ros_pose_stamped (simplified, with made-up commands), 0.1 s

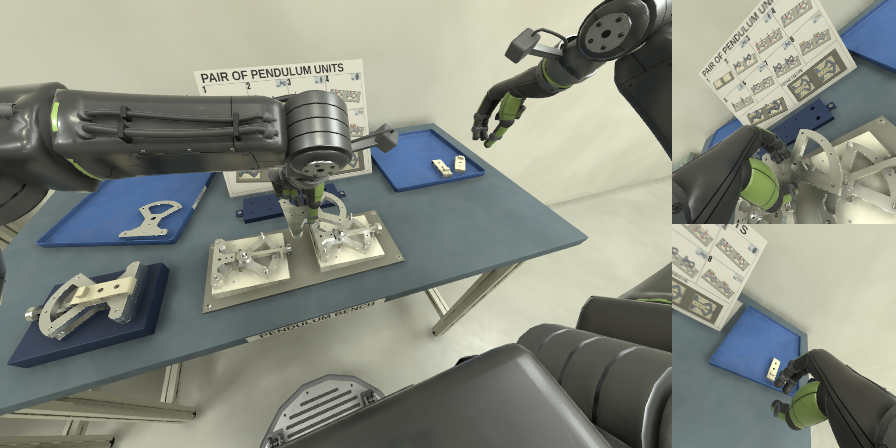R 423 -477 183, 1 0 -100, 97 -25 1, 15, tips 15 32 124, 24 62 125, 6 62 126, -10 40 66, -21 39 59. L 413 -79 107, 0 5 -100, -100 -9 0, 32, tips 15 -23 124, 24 -71 125, 7 -71 125, -10 -43 55, -22 -42 51. Base. Camera 96 -29 408, 64 -22 -74, -33 -94 0
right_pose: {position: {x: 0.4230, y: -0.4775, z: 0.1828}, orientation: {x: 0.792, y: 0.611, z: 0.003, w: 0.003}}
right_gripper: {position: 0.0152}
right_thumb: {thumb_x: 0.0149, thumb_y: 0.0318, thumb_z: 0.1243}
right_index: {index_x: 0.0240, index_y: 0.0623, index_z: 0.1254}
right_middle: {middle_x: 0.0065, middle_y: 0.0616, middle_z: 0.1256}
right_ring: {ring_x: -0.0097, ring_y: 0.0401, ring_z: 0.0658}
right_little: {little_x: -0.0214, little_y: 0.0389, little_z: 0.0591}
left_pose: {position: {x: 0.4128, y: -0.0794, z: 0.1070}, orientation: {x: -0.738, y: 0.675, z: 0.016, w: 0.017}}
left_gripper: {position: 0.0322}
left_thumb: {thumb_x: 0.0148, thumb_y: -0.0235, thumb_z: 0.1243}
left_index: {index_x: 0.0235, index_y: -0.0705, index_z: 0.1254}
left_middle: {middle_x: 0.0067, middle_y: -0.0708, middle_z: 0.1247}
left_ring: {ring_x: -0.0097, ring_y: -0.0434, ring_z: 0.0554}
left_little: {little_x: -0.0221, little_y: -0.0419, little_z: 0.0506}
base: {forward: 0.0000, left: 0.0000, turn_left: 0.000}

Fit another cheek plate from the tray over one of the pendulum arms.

right_pose: {position: {x: 0.4229, y: -0.4776, z: 0.1827}, orientation: {x: 0.792, y: 0.611, z: 0.004, w: 0.003}}
right_gripper: {position: 0.0151}
right_thumb: {thumb_x: 0.0149, thumb_y: 0.0320, thumb_z: 0.1243}
right_index: {index_x: 0.0233, index_y: 0.0624, index_z: 0.1256}
right_middle: {middle_x: 0.0065, middle_y: 0.0615, middle_z: 0.1256}
right_ring: {ring_x: -0.0097, ring_y: 0.0402, ring_z: 0.0654}
right_little: {little_x: -0.0212, little_y: 0.0389, little_z: 0.0592}
left_pose: {position: {x: 0.3932, y: -0.1213, z: 0.1039}, orientation: {x: -0.701, y: 0.712, z: 0.015, w: 0.018}}
left_gripper: {position: 0.0172}
left_thumb: {thumb_x: 0.0179, thumb_y: -0.0526, thumb_z: 0.1148}
left_index: {index_x: 0.0218, index_y: -0.0554, index_z: 0.1215}
left_middle: {middle_x: 0.0055, middle_y: -0.0589, middle_z: 0.1209}
left_ring: {ring_x: -0.0098, ring_y: -0.0436, ring_z: 0.0552}
left_little: {little_x: -0.0215, little_y: -0.0411, little_z: 0.0513}
